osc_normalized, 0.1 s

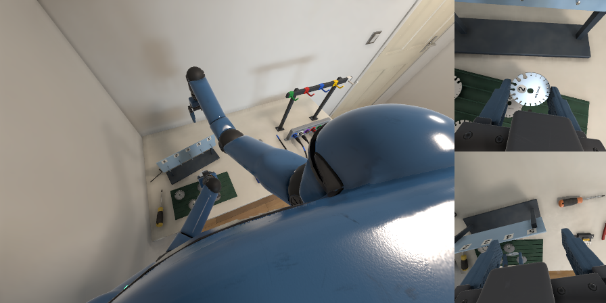R 682 -216 344, 0 0 -100, 0 -100 0, 94. L 472 -98 99, 63 -1 -78, -7 -100 -4, 59. Camera 91 -34 928, 47 -27 -84, -49 -87 0

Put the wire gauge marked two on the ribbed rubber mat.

[0.000, 0.000, 0.000, 0.000, 0.000, 0.000, -1.00, -0.037, -0.058, -0.043, 0.007, 0.107, -0.012, -0.04]
